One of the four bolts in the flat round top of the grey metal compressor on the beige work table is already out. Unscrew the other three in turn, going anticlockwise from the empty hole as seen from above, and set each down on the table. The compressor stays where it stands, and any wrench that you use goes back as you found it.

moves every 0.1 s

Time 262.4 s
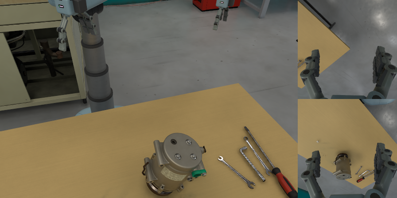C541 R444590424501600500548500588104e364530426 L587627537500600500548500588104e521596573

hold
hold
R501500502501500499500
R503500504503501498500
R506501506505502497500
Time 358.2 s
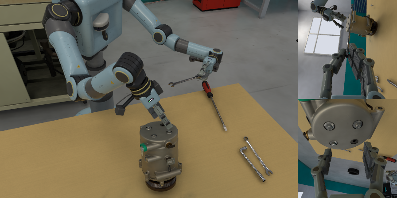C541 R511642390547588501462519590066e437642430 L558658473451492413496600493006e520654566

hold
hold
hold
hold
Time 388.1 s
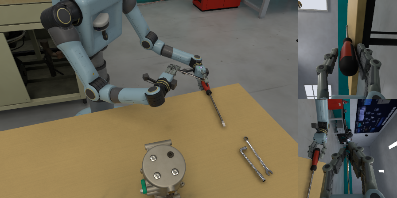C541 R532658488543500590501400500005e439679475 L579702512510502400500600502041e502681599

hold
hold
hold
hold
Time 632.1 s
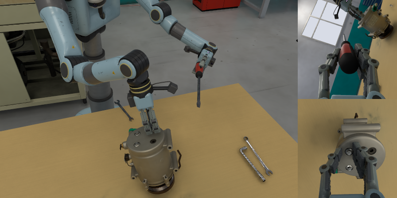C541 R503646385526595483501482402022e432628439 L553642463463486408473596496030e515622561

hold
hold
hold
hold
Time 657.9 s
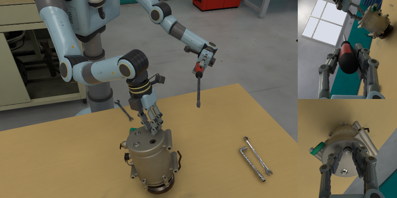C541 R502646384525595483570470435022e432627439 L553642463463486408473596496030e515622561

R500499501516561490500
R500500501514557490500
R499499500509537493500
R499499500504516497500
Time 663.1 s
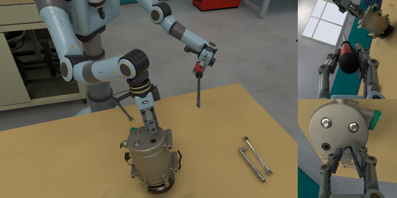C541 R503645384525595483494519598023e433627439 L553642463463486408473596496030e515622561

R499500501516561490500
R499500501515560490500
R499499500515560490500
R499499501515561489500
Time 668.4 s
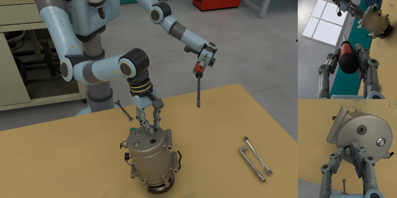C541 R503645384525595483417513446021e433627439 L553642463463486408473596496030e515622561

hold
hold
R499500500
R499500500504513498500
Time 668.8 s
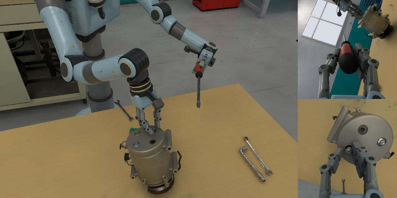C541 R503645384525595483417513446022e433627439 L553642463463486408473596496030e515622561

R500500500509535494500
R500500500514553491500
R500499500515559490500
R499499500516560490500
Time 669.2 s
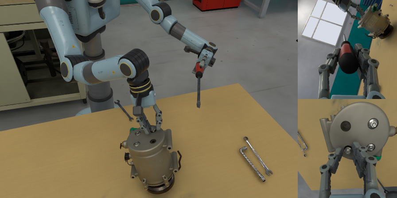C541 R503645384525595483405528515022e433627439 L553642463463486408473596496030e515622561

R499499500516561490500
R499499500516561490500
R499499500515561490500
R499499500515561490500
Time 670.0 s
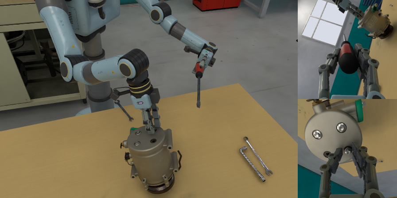C541 R503645384525595484525510596022e433627439 L553642463463486408473596496030e515622561

R499499501515561490500
R500499501515561490500
R500499501515560490500
R500500501516560489500
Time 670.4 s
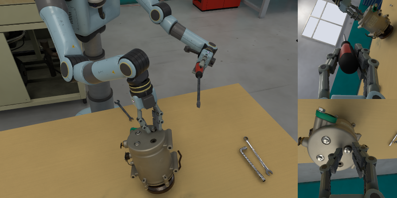C541 R503645384525595483592482535022e433627439 L553642463463486408473596496030e515622561

R499500501516561489500
R499500501516561490500
R499499501515561490500
R500499501515561490500
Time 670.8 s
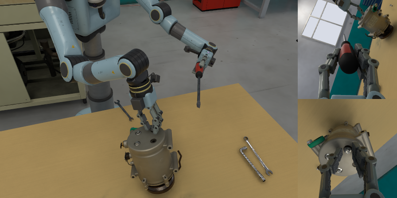C541 R503645384525595483582470452022e433627439 L553642463463486408473596496030e515622561

R500499501515561490500
R500499501516560490500
R500499501516560489500
R500499501512548491500
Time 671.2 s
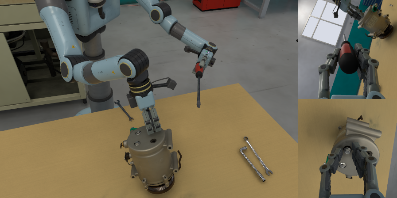C541 R503645384526595484515480403022e433627439 L553642463463486408473596496030e515622561

R500499500506526496500
R500499500502508499500
hold
R499500501
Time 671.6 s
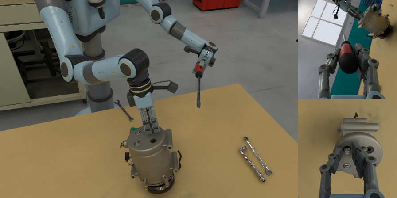C541 R503645384525595484501483401022e433627439 L553642463463486408473596496030e515622561

R499500501500500500484
hold
hold
hold
hold
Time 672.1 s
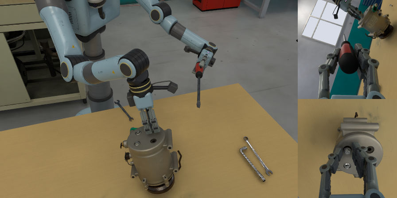C541 R503645384525595484501483401020e433627439 L553642463463486408473596496030e515622561

hold
hold
hold
R500499500499496500500
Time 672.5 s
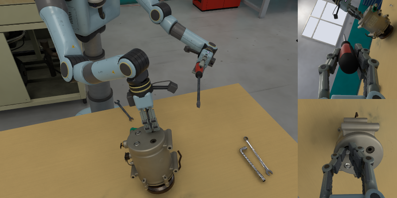C541 R503645385525595484501483401007e433627439 L553642463463486408473596496030e515622561

R500499500494477504497
R500499501488455507500
R500500501485442510500
R500499500484440510500
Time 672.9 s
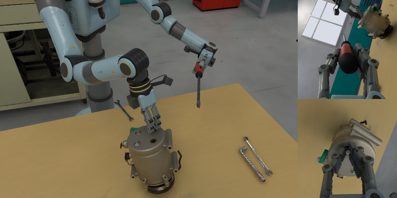C541 R503645385525595483549473417007e432627439 L553642463463486408473596496030e515622561

R500499500485439510500
R500499500485439510500
R500499500485439510500
R500499500484439510500
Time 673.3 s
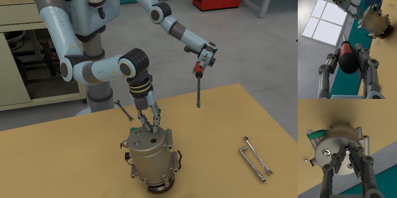C541 R503645385525595484596473488007e433627439 L553642463463486408473596496030e515622561

R500499499484439510500
R500499499484439510500
R500499499485440510500
R500499500484440510500
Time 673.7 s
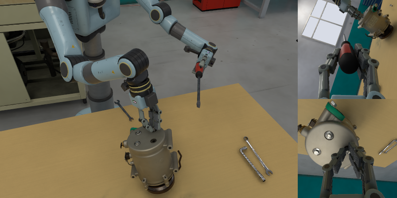C541 R503645384525595484566495575007e433627439 L553642463463486408473596496030e515622561

R500499500484439510500
R500499500484439510500
R500499500484439510500
R500499501484439510500
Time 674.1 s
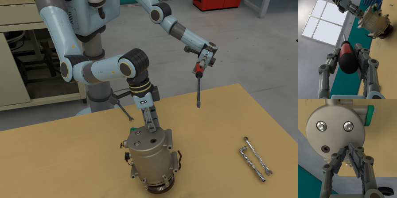C541 R503645384526595483488520597007e433627439 L553642463463486408473596496030e515622561

R500499501484439510500
R500499501484440510500
R500499501484440510500
R500499501484439510500
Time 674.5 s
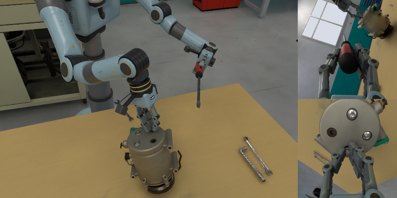C541 R503645384525595483419530550007e433627439 L553642463463486408473596496030e515622561

R500499501484439510500
R500500501484439510500
R499500501484440510500
R499500501485443510516
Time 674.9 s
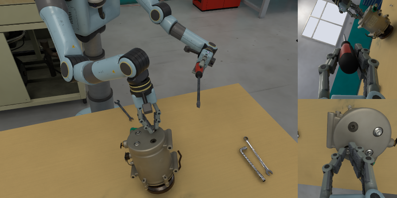C541 R503645385525595483405521478007e433627439 L553642463463486408473596496030e515622561

R499500501491462506500
R500500501496484503500
hold
R500500500501504499500
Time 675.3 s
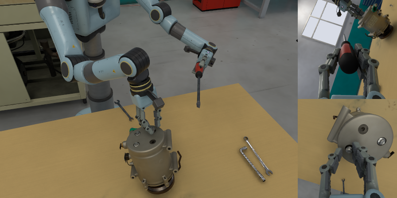C541 R503645385525595483417512446023e433627439 L553642463463486408473596496030e515622561

R500500500506524496500
R499500500512545492500
R500500500515558490500
R499499499515560490500
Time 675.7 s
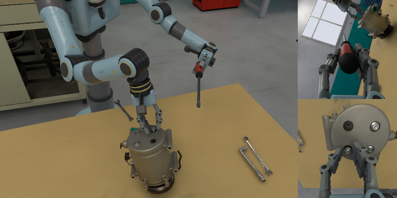C541 R503645384525595483404526505023e433627439 L553642463463486408473596496030e515622561

R500499500515561490500
R499499500515561490500
R499499500516561489500
R499499500516560489500
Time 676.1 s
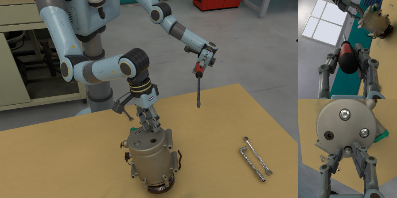C541 R503645384525595483445528579023e433627439 L553642463463486408473596496030e515622561

R499500500516560490500
R499500500515561490500
R499499501515561490500
R499499501516561490500
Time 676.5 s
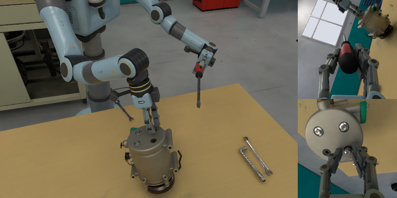C541 R503645384525595483526510596023e432627439 L553642463463486408473596496030e515622561

R499499501516560490500
R499499500516561490500
R499500501515561490500
R499499501515561490500
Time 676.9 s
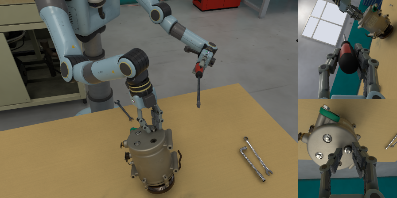C541 R502645384525595483588485545023e433627439 L553642463463486408473596496030e515622561

R500500501515560489500
R500499501515560489500
R500500501516561489500
R500499501516561490500
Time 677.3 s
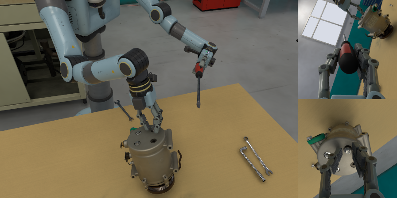C541 R503645385525595483587470461023e432627439 L553642463463486408473596496030e515622561

R500499501516561490500
R500499501515560490500
R500499501515560489500
R500499501514557490500
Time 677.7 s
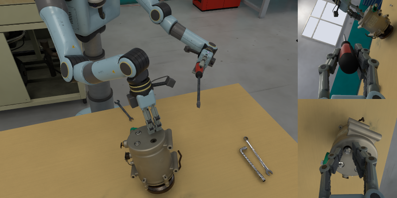C541 R503645385525595483535475410023e433627439 L553642463463486408473596496030e515622561

R499499500510538494500
hold
R500499500501503499500
R500499501
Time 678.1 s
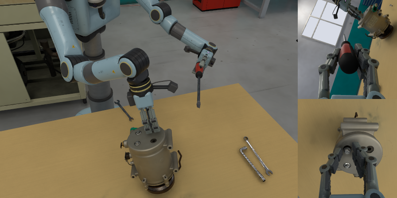C541 R503645385525595484501483401023e433627439 L553642463463486408473596496030e515622561

hold
hold
R499500500500499500483
hold
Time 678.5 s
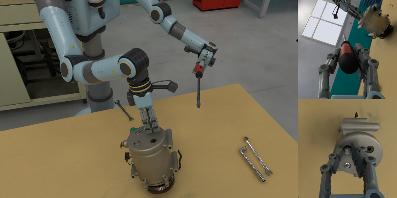C541 R503645385525595484501483401015e433627439 L553642463463486408473596496030e515622561

hold
hold
hold
R500499501
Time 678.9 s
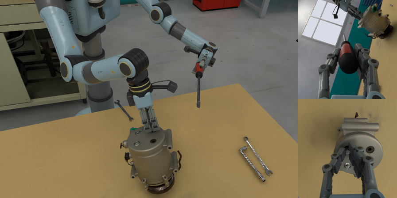C541 R503645385525595484501483402007e432627439 L553642463463486408473596496030e515622561

R500499501496488502500
R500500501491466506500
R500500501486447509500
R500500501485440510500
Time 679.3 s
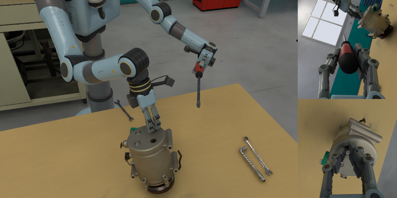C541 R503645385525595483549472418007e433627439 L553642463463486408473596496030e515622561

R499499500485439510500
R499499499485439510500
R499499499484439510500
R500499500484439510500
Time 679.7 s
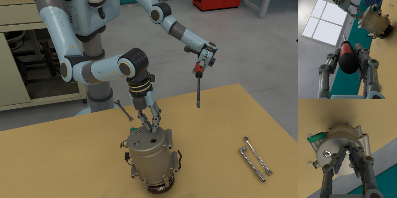C541 R503645385526595483595472489007e432627439 L553642463463486408473596496030e515622561

R500499500484440511500
R500499500484440511500
R500499500485439510500
R500499500485439510500
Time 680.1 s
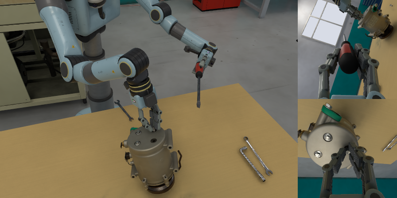C541 R503645385525595484573492568007e433627439 L553642463463486408473596496030e515622561

R500499500484439510500
R500499500484440510500
R500499500484440510500
R500499500484439511500
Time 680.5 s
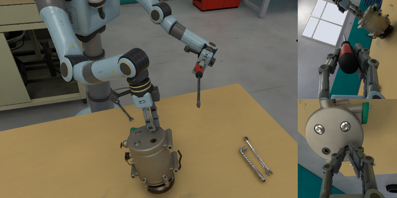C541 R503645384525595483499517598007e433627439 L553642463463486408473596496030e515622561

R500499501484439510500
R500500501484439510500
R500500501484439510500
R500500501484439511500
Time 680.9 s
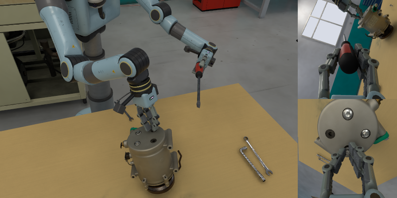C541 R503645385525595483425530559007e433627439 L553642463463486408473596496030e515622561

R500500501485440510500
R499500501485440510500
R499500501484439510500
R499500501484439510500
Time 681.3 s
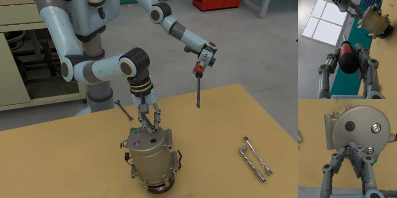C541 R503645385525595483405521477007e433627439 L553642463463486408473596496030e515622561

R500500501488452508515
R499500500493474504500
hold
R499500500
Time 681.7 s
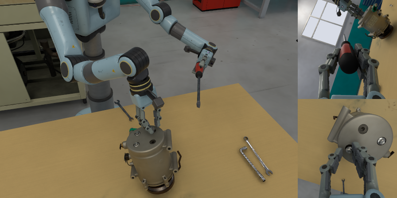C541 R503645385525595483417512445022e433627439 L553642463463486408473596496030e515622561

hold
hold
R500500501504513498500
R500500500509535494500
